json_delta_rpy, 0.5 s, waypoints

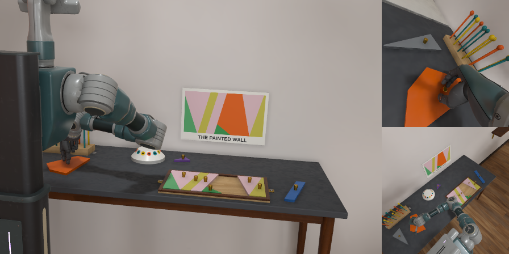R 475 137 29, 2 0 -100, 77 63 2, 25, tips 15 26 125, 21 67 126, 4 66 125, -9 33 67, -20 34 61. Base. Camera -1034 -598 569, 96 14 -23, 15 -99 4

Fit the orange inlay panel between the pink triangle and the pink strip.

{"arm": {"position": {"x": 0.1, "y": 0.2, "z": 0.4}, "grip": 0.05, "thumb": {"thumb_x": -0.6, "thumb_y": 12.3, "thumb_z": -0.1}, "index": {"index_x": -0.2, "index_y": -10.3, "index_z": -2.2}, "middle": {"middle_x": 0.0, "middle_y": -10.1, "middle_z": -3.0}, "ring": {"ring_x": -0.2, "ring_y": -0.7, "ring_z": 0.6}, "little": {"little_x": 0.6, "little_y": 0.1, "little_z": -0.1}}, "base": {"forward": 0.0, "left": -0.2, "turn_left": 0.0}}
